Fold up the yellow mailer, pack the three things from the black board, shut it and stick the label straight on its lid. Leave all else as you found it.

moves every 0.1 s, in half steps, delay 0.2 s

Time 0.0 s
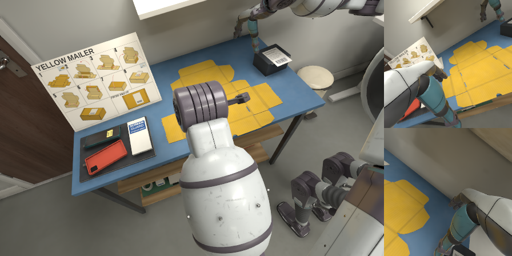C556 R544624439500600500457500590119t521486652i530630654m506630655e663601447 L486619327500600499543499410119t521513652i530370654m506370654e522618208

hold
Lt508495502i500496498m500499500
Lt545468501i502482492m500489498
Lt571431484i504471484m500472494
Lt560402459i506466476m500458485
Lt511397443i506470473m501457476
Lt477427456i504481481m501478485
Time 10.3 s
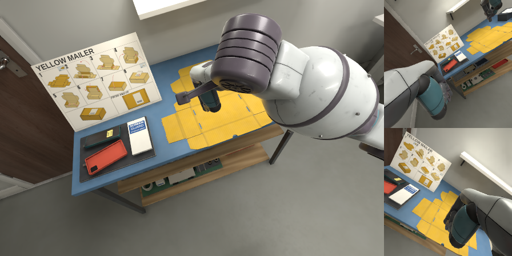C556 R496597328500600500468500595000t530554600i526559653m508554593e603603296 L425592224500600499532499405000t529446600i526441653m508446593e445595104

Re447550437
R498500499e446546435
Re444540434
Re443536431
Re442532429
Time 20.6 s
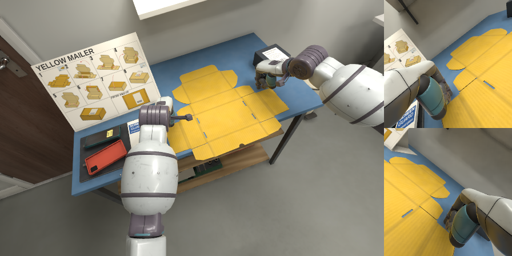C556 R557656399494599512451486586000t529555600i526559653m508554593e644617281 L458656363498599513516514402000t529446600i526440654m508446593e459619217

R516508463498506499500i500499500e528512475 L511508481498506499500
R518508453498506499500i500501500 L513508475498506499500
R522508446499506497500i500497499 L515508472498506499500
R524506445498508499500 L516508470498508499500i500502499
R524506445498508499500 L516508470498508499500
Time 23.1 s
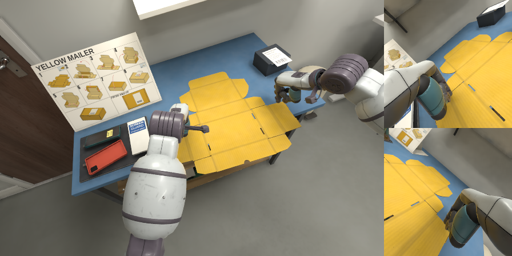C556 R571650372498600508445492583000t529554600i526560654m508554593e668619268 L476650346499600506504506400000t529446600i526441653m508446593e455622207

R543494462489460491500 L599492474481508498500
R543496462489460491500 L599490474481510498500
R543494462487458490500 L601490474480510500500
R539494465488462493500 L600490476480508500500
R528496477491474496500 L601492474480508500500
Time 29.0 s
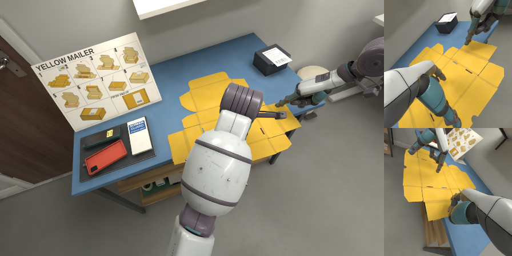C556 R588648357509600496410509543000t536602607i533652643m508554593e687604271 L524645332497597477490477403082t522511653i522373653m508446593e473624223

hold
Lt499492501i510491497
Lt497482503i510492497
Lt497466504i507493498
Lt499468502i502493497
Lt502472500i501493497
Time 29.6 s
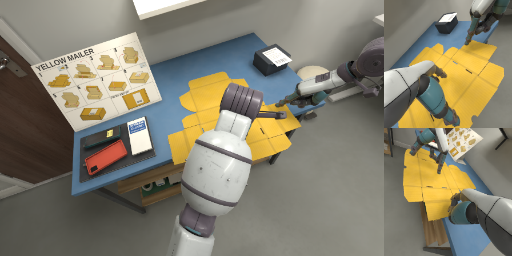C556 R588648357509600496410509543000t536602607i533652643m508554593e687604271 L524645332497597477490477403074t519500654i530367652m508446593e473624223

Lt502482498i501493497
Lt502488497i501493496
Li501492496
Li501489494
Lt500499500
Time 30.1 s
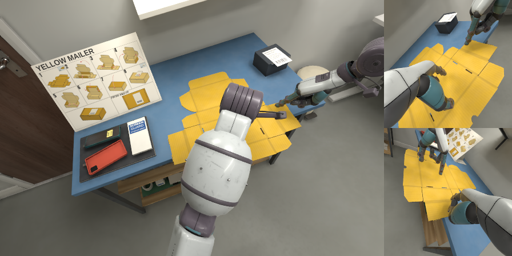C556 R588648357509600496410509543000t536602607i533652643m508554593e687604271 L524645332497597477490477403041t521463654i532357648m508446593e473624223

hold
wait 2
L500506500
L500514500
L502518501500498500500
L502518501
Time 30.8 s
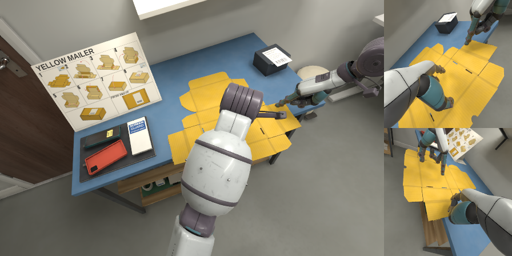C556 R588648357509600496410509543000t536602607i533652643m508554593e687604271 L524645332497597477490477403044t521461653i533348643m508446593e473624223

L503516499
L501516498
L500510500
hold
L500502500
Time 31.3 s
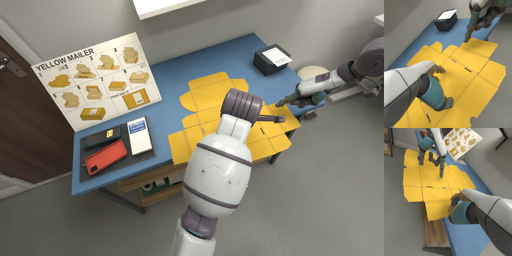C556 R588648357509600496410509543000t536602607i533652643m508554593e687604271 L524650332497597477490477403044t521461653i533348643m508446593e473626222

hold
hold
L500506500
L500520500
L500528500
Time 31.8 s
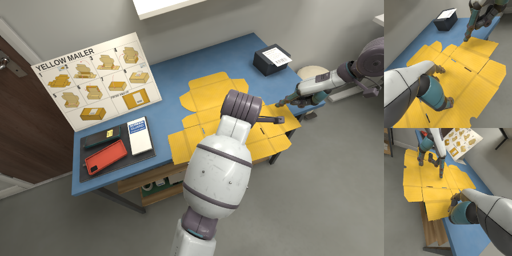C556 R588648357509600496410509543000t536602607i533652643m508554593e687604271 L524650332497597477490477403044t521461653i533348643m508446593e473626221

L500522500
L499518497i501496497
L498512499i501494495
L497510501496500500500i502494495
R498502504
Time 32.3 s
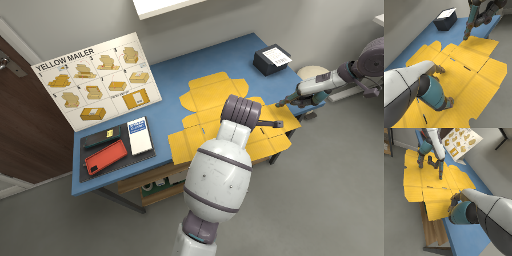C556 R588648356509600496410509543000t536602607i533652643m508554593e687604271 L524653332498598479490479403044t521461653i532348642m508446593e474627219

L499508502i503494495
hold
Li502494495
Li501494495
R502502505 L500508500497500503500i501494495
R504506526503490508500 L501516498507500505500i500494495
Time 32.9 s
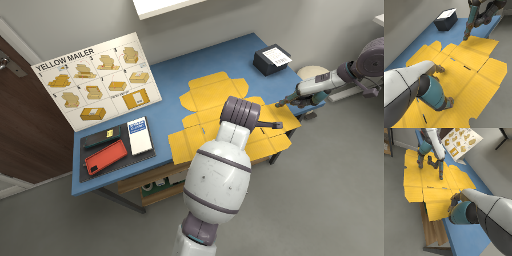C556 R588648357509600496410509543000t536602607i533652643m508554593e687604271 L524654332498598480490480403046t521461653i534344640m508446593e473627219

R508512547506480516500 L501524494520500509500i500494495
R509516563507476523500 L502526490529500513500i499494495
R506516566507476523500 L502524490533500515500t501498499
R499522572506474522500 L502526490536500513500t500498499
R491528575504472521500 L501528492537500514500t500498499
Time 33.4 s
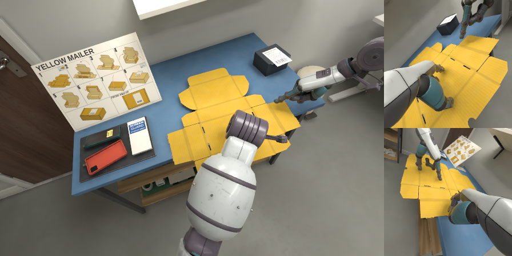C556 R589650366498600500405498531000t536602607i533652643m508554593e685604272 L524656331493600496491495400047t521461653i533342638m508446593e472630212

R486532577504470521500 L501528494537500514500
R483532578504470521500 L500528496536500513500t499499499
R481532577504470521500 L498522499522500510500
R481530573503474519500 L498516504508500506500
R485520548502484510500
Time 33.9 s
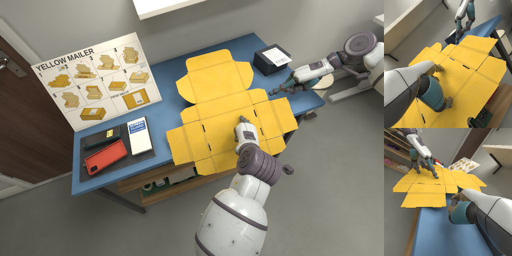C556 R585657384478597500403478506000t536602607i533652643m508554593e668606282 L525659330482594528490526404046t520459651i532340637m508446593e472636194

R493510521501494503500
hold
R503502499501500498500
hold
R478508495
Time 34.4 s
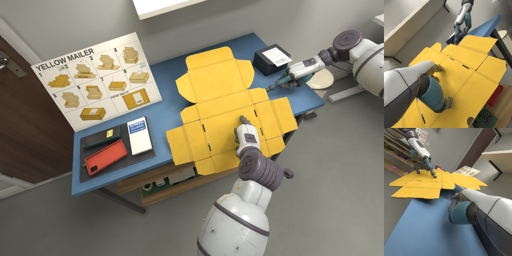C556 R583659391470595499405470496000t536602607i533652643m508554593e653602292 L525660330481593530490529405047t520460651i532340637m508446593e473636192

R442516479499504502500
R427506472
R445480480501502503500
R459466493 L496510505
R452488490i500502499
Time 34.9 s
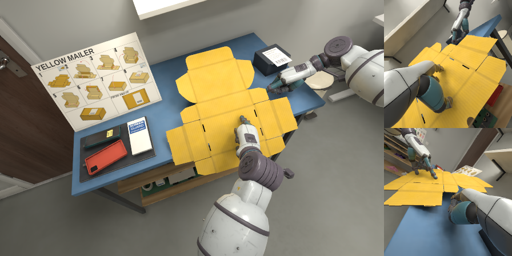C556 R572660387470595499405470497000t536602607i533652643m508554593e652606290 L525660330481594530490529405047t520460651i532340637m508446593e473636192

R436510487i501506496e475508502
R431520487i502506496
R447518492i503506496 L495508507490498498500
R471518496i502504497 L494504508478498495500e490488542
R495514502i501502499 L493500510468498493500
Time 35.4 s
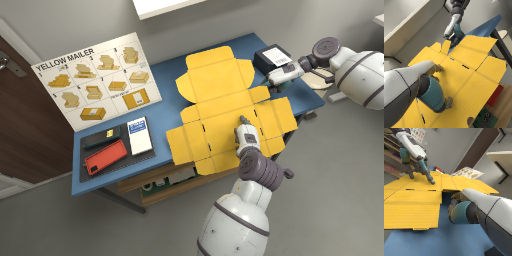C556 R559659385469595500405469498000t536602607i534658639m508554593e648608289 L525660330481594530490529405047t520460651i531340637m508446593e473636192

R500512504i500501499 L494498513463500490500
R498508504 L494498513461498489500t501499500i501500501
R497502503 L493500512461498489500
R497500503 L494500508458498490500t502499499
L496502509458500490500t501499499
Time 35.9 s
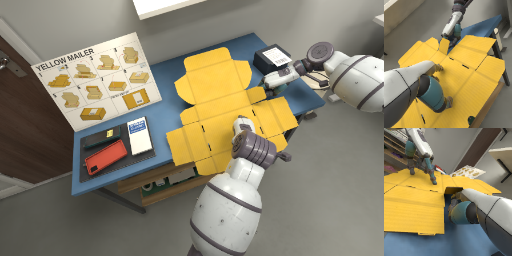C556 R557662385470595499405470498000t536602607i532656640m508554593e646609289 L524658331489599509491508401047t520459651i531338636m508446593e471633202

L496502509460500491500
L498506505469500495500
R497494501
hold
R500500500500500500500 L500500500500500500500
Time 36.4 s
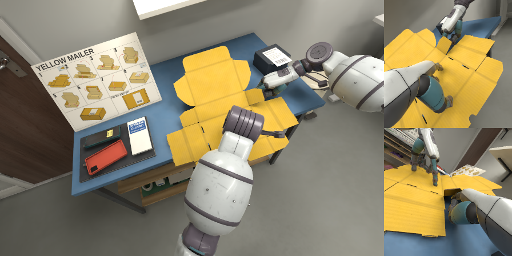C556 R557663385470596499404470498000t536602607i531654641m508554593e645609290 L524655332497599488491488401046t522458650i530337634m508446593e472629214

Li502503503
hold
Li502501500
hold
hold
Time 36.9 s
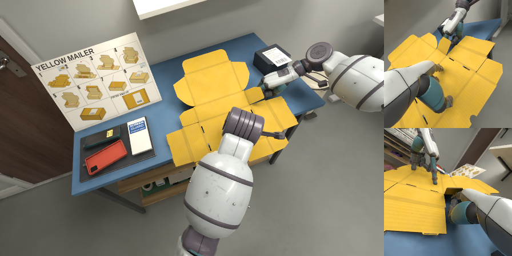C556 R558663385471596499404471499000t536602607i532656640m508554593e645609290 L524654332497600491491491401045t522458650i531340637m508446593e472630213

R496496498501496503500 L499508502485502500500
R496494498502496505500 L499512502472502499500i501500501
R496494498502496505500 L499512502472502499500
hold
hold
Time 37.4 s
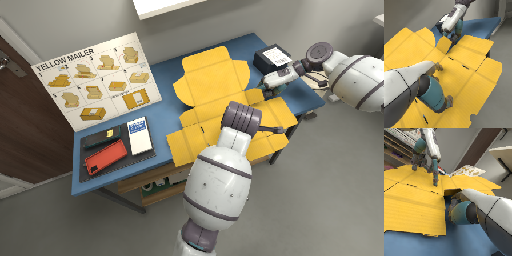C556 R557663385470595500405470498000t536602607i531654641m508554593e645609290 L524654332498599483490483402046t522458650i530337634m508446593e473628216

hold
Lt500503503
L500514500t502486499
Lt505472488
Lt506470486
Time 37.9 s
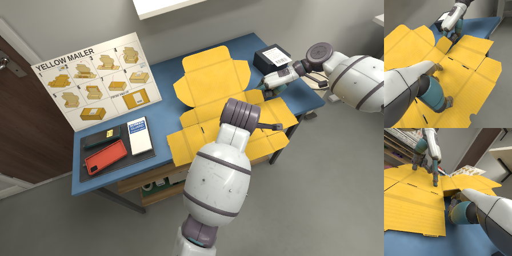C556 R557663385470595500405470498000t536602607i531654641m508554593e645609290 L524654332499598482490482402048t522459652i530337634m508446593e473628218

Lt506472483
Lt506476480
Lt506478478
Lt505481480
Lt503487487
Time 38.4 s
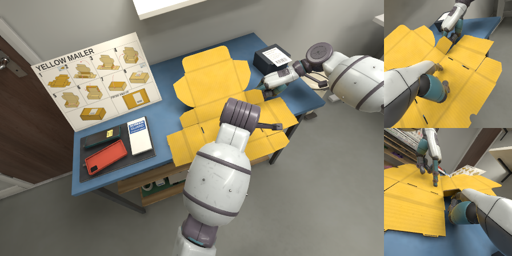C556 R557663385470595499405470498000t536602607i531654641m508554593e645609290 L524654332499598482490482402002t531414627i530338635m508446593e473628218

Lt502493492
Lt501497495
Lt501499497
hold
Lt501500499
L501516498
L501518498
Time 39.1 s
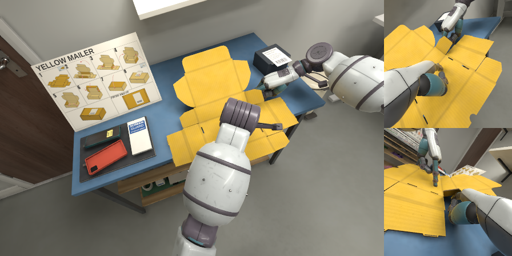C556 R557663385470595500405470498000t536602607i531654641m508554593e645609290 L524654332499598482490482402000t536398608i530338635m508446593e473628218

hold
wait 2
L501516498
hold
hold
Li503502502
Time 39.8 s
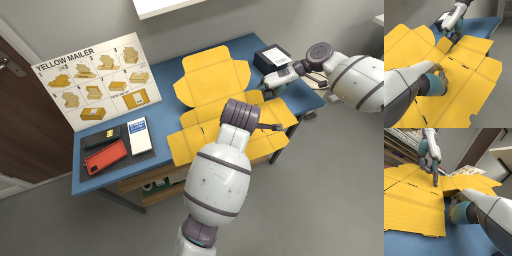C556 R557663385470595500405470498000t536602607i531653641m508554593e645609290 L524654332499598482490482402000t537398608i530337635m508446593e473628218

R493494501500494504500 L501516498
R489492506500492504500 L501518498
R487488505501488507500
R488484501501488507500
R490482498500488509500
R489482495499488508500 L502518496
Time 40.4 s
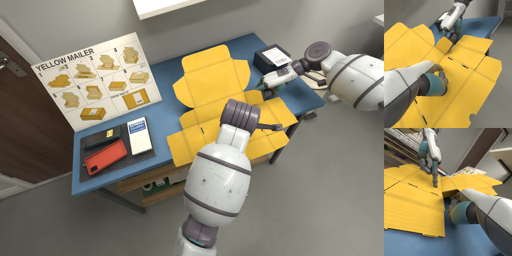C556 R556663386468595498405468495000t536602607i531652642m508554593e642608291 L524655332499598482491482402000t537398608i529337634m508446593e473628217

R490484493499486506500
R490482493500486504500
R491484492500484504500
R491484490500484504500
R494480484500486500500 L501514498
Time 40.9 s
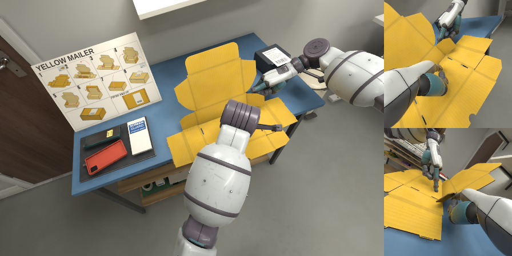C556 R555660385464593495408464486000t536602607i531653642m508554593e639606294 L524655332499598482491482402000t537398608i529337635m508446593e473628217

R495472472501490492500 L501516498
R498468455504494486500 L502518496
R502472442505498485500
R505484439504498486500
R504498447 L503518499
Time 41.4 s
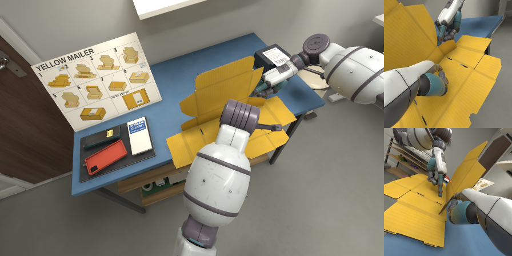C556 R555656380469595493408468479000t536602607i529653642m508554593e642605293 L523655333499599483491483402000t537398608i527337634m508446593e473628217

R502510460
R498516469 L501520503
R498504495501492492500
R498478534505490478500 L501520503
R510468568509490474500 L498516504
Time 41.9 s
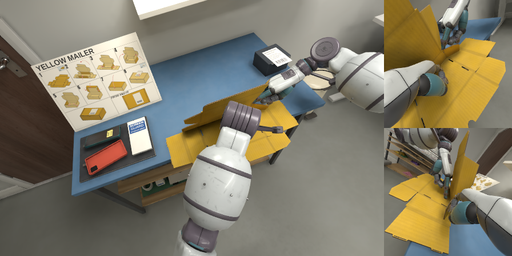C556 R558655371473596495405473482000t536602607i520653640m508554593e652610287 L524654332499599485491485402000t537398608i527343639m508446593e473628216

R533482584
R542500569
R530502537 L504510500
L504514500
L503516499
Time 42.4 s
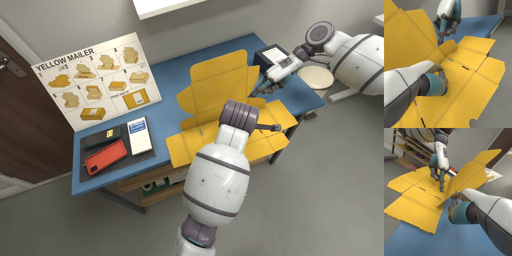C556 R563653384485599497403485479000t536602607i533658638m508554593e645600297 L523655332499598481491481402000t537398608i529338636m508446593e473628218

R499502502 L501516498
Re505494504 L501518498
Ri500501499
L501518498
hold
